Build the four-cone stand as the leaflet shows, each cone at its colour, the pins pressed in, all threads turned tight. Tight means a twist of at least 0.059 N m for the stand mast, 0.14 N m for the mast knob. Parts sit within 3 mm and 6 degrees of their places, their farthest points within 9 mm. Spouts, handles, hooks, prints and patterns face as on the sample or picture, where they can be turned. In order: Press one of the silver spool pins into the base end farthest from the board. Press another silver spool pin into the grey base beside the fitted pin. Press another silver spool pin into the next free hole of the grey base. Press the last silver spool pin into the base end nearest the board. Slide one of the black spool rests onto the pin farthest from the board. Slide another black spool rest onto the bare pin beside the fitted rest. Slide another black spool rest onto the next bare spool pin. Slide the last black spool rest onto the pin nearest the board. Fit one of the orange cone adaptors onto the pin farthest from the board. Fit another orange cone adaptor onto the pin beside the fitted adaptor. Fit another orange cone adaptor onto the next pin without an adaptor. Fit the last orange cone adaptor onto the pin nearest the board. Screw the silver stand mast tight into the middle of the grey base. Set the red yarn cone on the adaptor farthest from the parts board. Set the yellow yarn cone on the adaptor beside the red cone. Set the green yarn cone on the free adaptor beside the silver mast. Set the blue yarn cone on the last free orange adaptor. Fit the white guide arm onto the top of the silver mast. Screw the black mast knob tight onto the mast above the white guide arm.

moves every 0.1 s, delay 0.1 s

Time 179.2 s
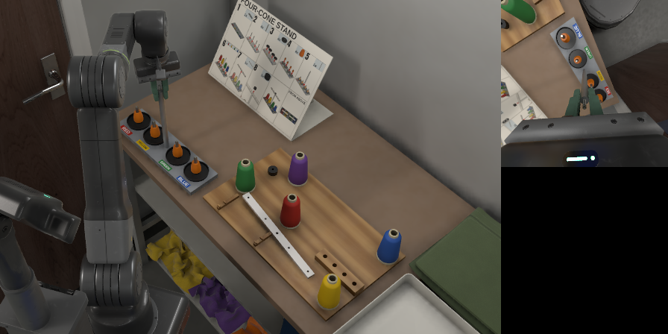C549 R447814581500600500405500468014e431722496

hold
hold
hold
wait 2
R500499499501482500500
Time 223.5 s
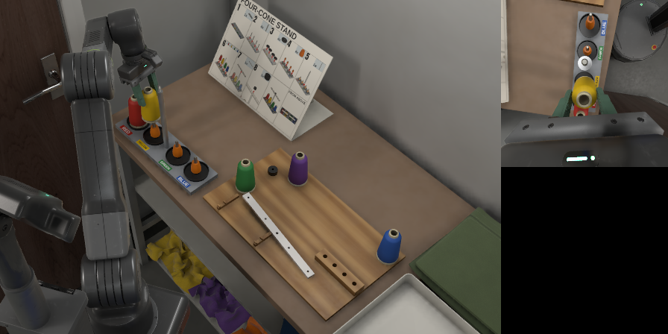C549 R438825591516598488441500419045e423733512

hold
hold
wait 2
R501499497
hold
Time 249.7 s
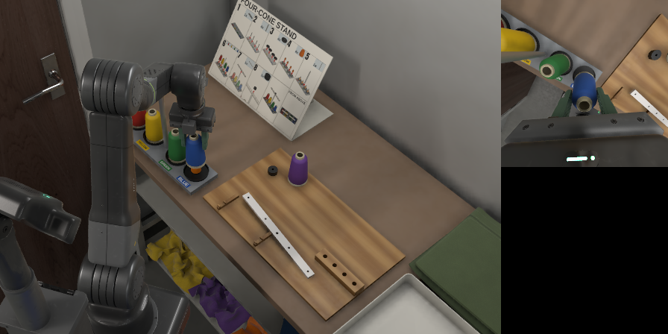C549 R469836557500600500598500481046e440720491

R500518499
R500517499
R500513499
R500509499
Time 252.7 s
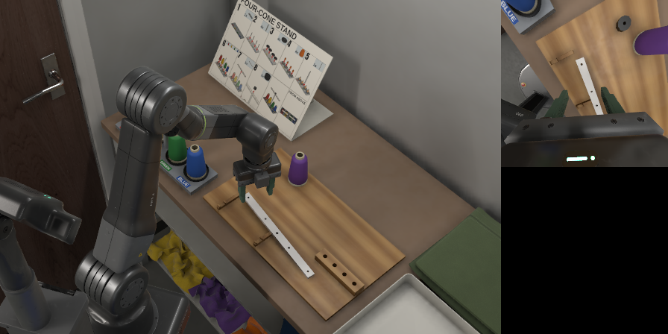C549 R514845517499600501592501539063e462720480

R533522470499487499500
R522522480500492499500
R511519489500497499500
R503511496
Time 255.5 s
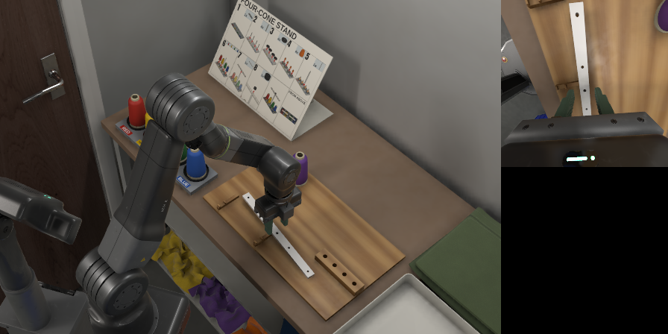C549 R523856505499600502583500556039e473724480

R501510497
R500510498501500501500
R499509498
R499505499
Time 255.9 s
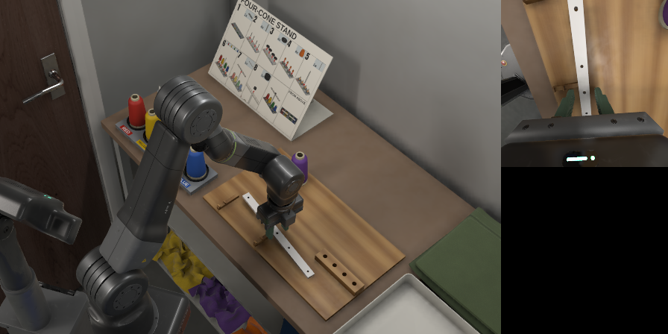C549 R524860504496600505583500556039e476726482

hold
hold
R499499500500500499478
hold
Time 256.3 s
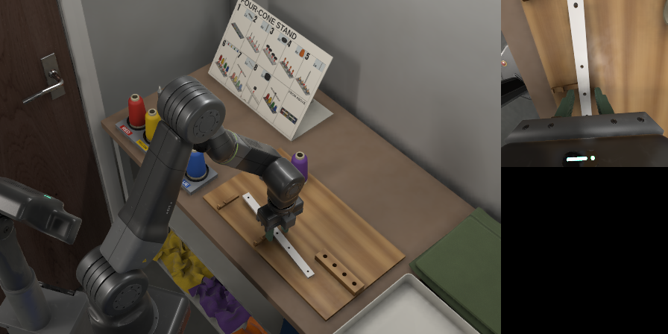C549 R524861504497600505583500556039e476726482

hold
hold
R499499499500500500494
hold
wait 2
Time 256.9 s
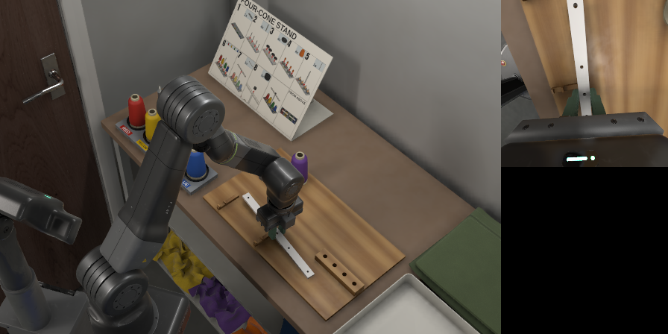C549 R524861504497600505583500556020e476726482

R500490500
R499479500
R499464500
R498454501500499500500
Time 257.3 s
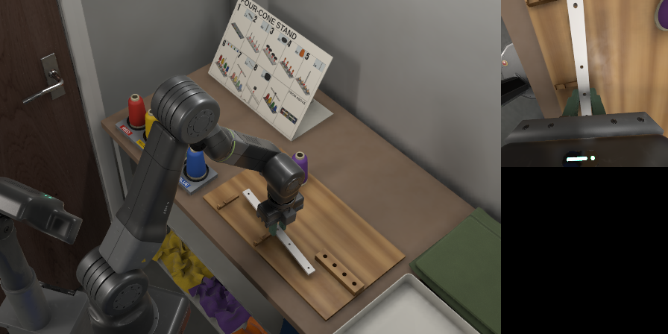C549 R524853504497600505583500556020e471722478

R495447503500498500500
R491446507
R486448512499498500500
R481451517
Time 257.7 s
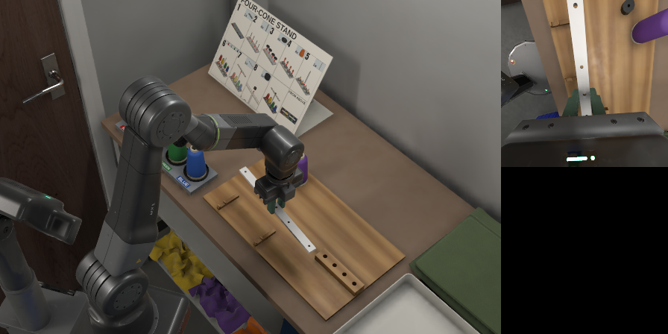C549 R520830507497600504581500558020e458715469

R476455523499498500500
R472460527
R468467531500498500500
R466473533500498500500
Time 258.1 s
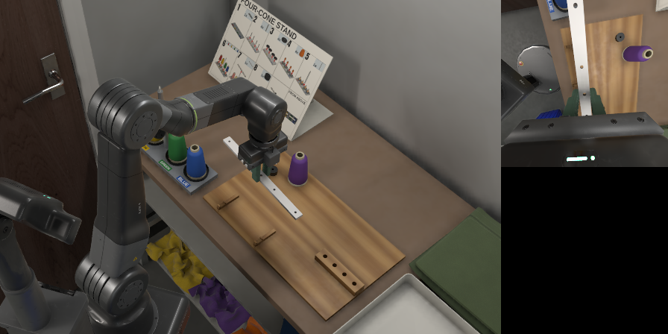C549 R509813519498600503580500560020e447712464

R464478536500498500500
R462481537500498500500
R462483537
R462484537500499500500
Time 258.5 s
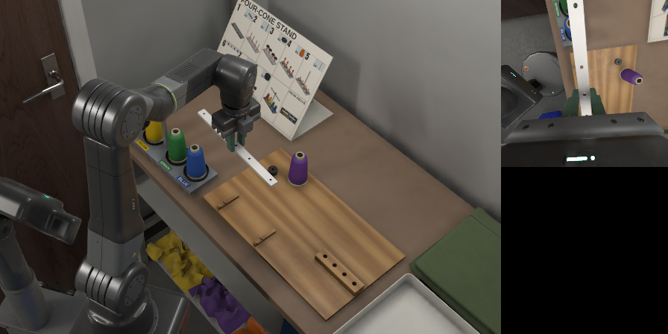C549 R493804534499600502578500562020e442711465

R462485537500498500500
R462484537500498500500
R462484537500498500500
R462484537500498500500
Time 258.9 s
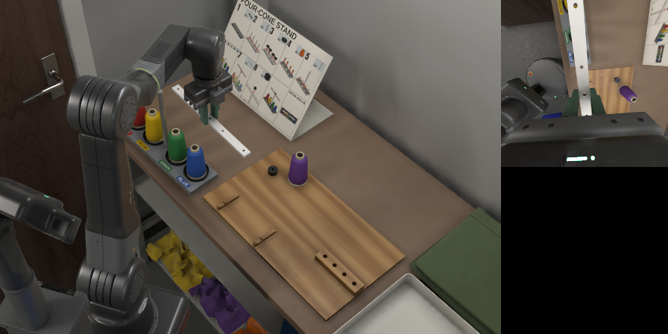C549 R477798551499600501577500564020e438712470

R463485537500498500500
R462485537500498500500
R462487538
R462491538500499500500
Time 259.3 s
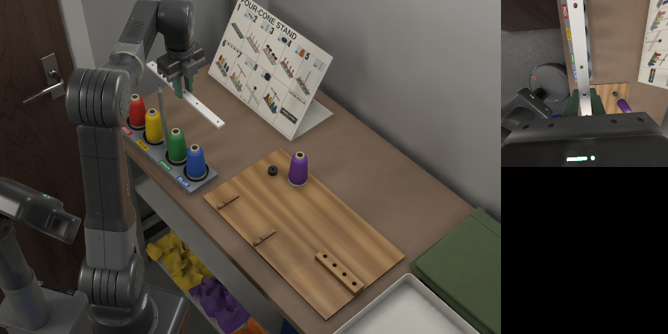C549 R460791567500600501575500566020e435715480

R464500535500498500500
R467508531500498500500
R479514520
R491517508
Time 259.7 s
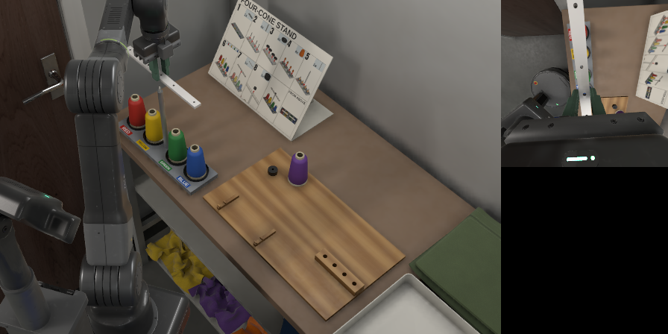C549 R447794581501600500574500568020e431719491

R499511500
R500503499
hold
hold
hold
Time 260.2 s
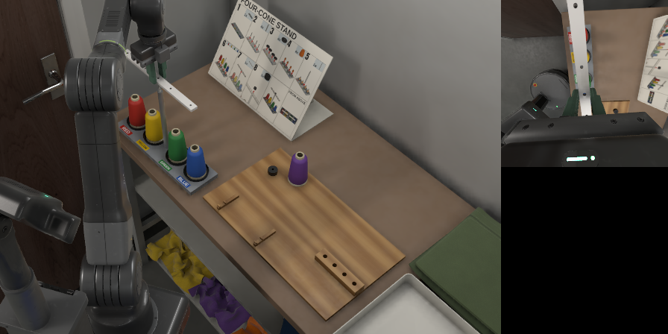C549 R446797581500600500574500568020e431720491

hold
R502499498
hold
R501499498
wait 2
R500502499
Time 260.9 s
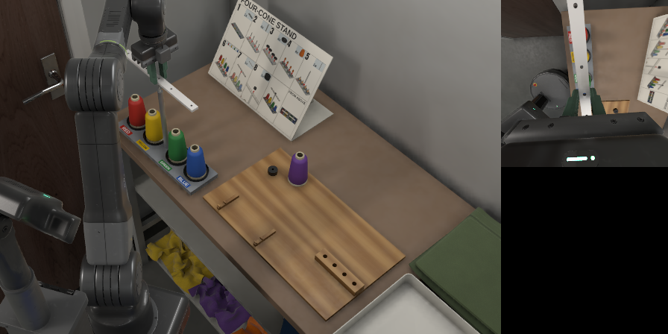C549 R447797581500600500574500568020e431720491

R500506499
R500507499
R500507499
R500507499
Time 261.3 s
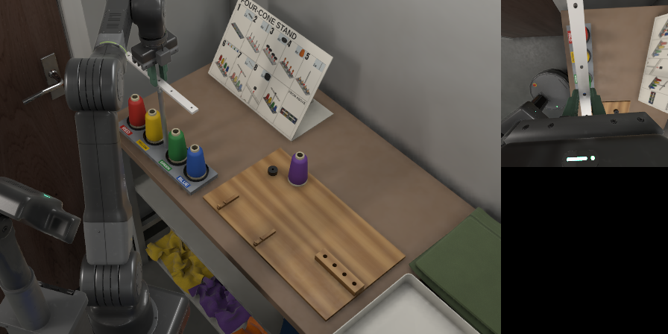C549 R447800581500600500574500568020e431720492

R500507499
R500507499
R500507499
R500507499
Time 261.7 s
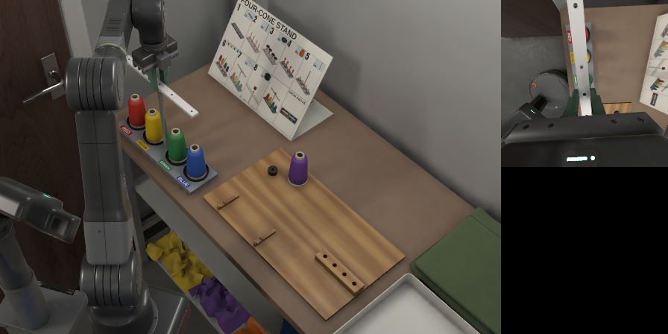C549 R447803581500600500574500568020e431720493

R500507499
R500507499
R501506498
R501503498
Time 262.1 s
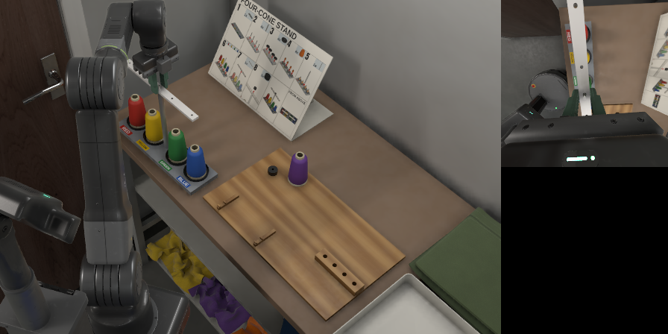C549 R447807581500600500574500568020e431721493

hold
hold
R500499499
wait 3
R500500499500500500523
hold
R500501498
hold
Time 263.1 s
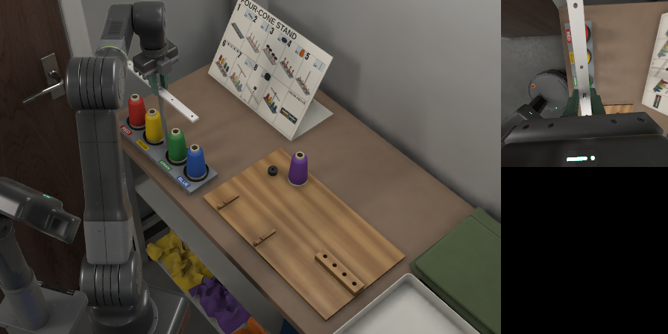C549 R447807581500600500574500568029e431721494

hold
hold
hold
hold
R500489499
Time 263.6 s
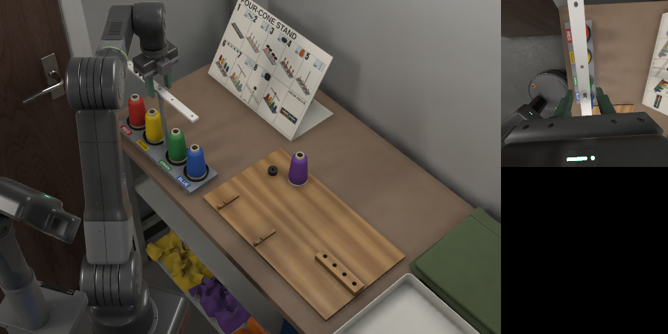C549 R447808581500600500574500568043e431721494

R503480498500499500500
R515476494500495500500
R530480490500491500500
R543490487500489500500
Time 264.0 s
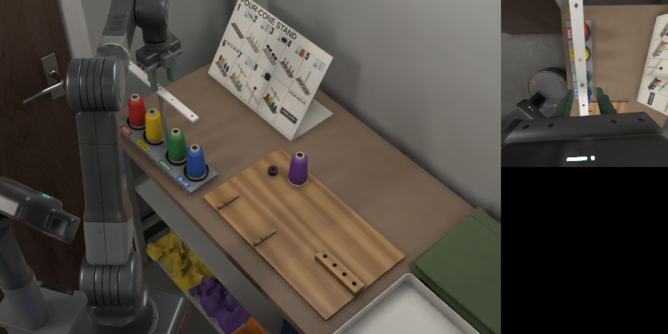C549 R453799579500600500569500573043e433719491

R550502484500488500500
R553511483500487500500
R553513482500487500500
R552514483500487499500
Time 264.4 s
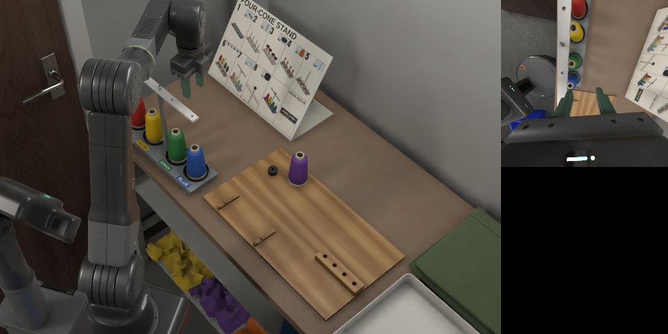C549 R475802572499600500554500584043e441719490

R551514483500487499500
R551516483500486499500
R551519483500486499500
R548523484500487500500
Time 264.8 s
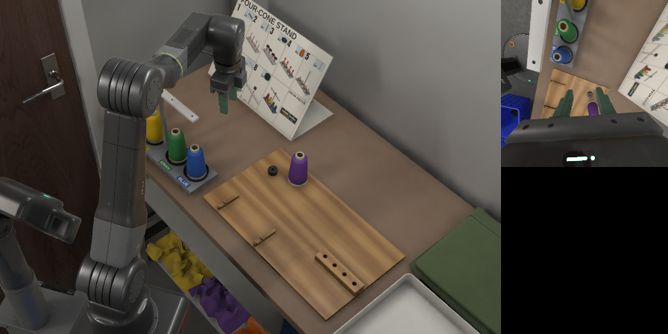C549 R498810565500600500536500593043e450722491

R545528486500487500500
R541535488500487499500
R535540488500487499500
R527545490500487499500
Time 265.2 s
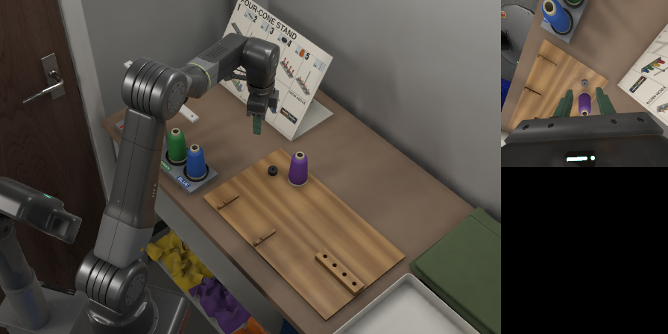C549 R516825560500600500517500599043e461727496

R520550493501487499500
R513551495501488500500
R507548497500489500500
R503538498500493499500
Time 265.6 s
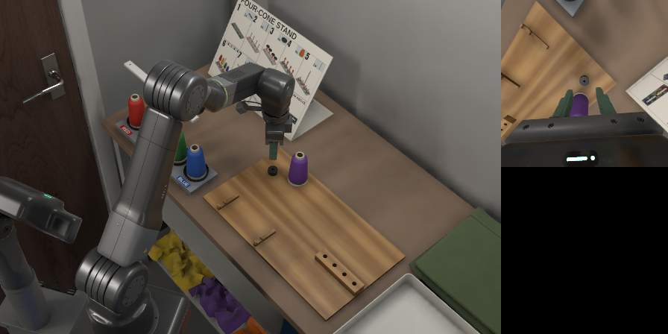C549 R522846558499600500498500600043e469735504

R500526499
R499512499
hold
R499499499500500500500
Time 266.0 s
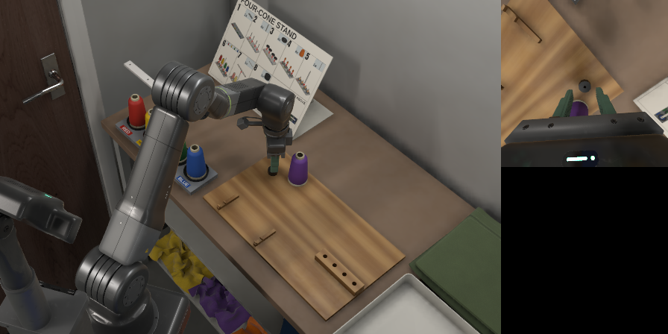C549 R523854558500600500496500600043e471738506

hold
R499500500
R499506500
R499512500
R499515499
R499515499
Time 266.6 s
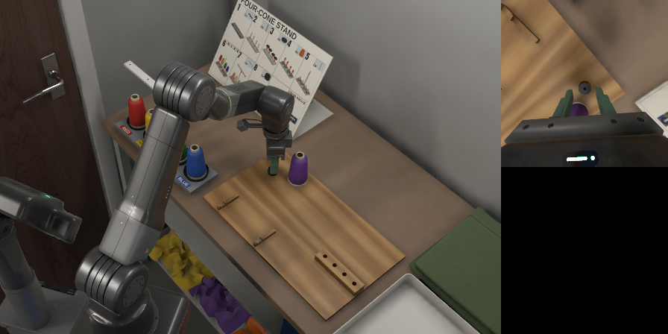C549 R523857558500600500496500600043e472740508

R499513499
R499510500
R499505499
hold
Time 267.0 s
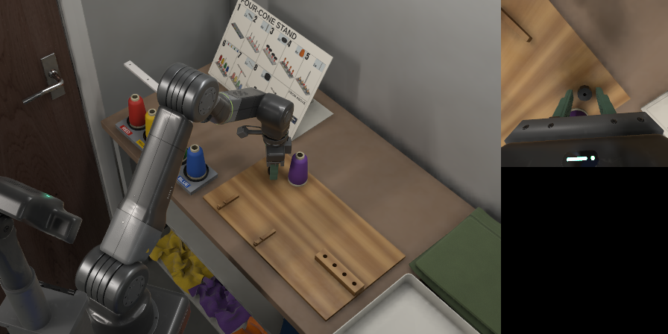C549 R523863558500600500496500600043e473742510

hold
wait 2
R499499500
R498499501
hold
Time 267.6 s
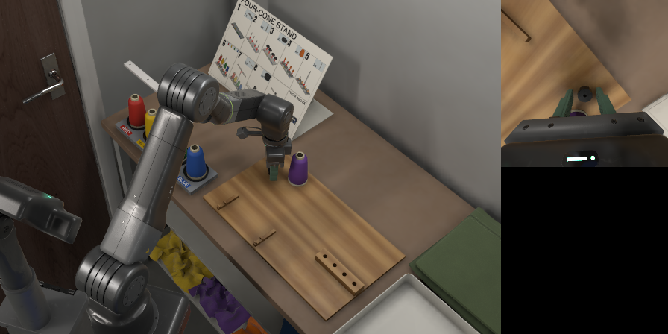C549 R522863558500600500496500600043e473742510

hold
hold
R499499499500500500479
hold
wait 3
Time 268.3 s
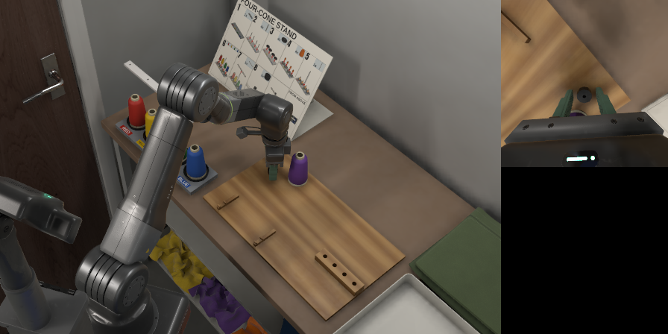C549 R522863558500600500496500600031e473742510

R500499499500500500494
hold
hold
hold
